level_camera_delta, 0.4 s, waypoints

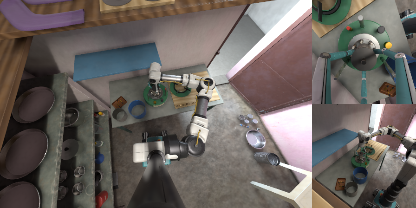R -9 909 511, 1 100 0, -73 1 -68, 66, tips 0 -40 198, 35 20 199, -34 19 199. Base. Camera 1077, 0 93 36, 100 0 0

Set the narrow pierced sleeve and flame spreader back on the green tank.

R500473500500500500506t500497500i503501500m497502500 B500500500
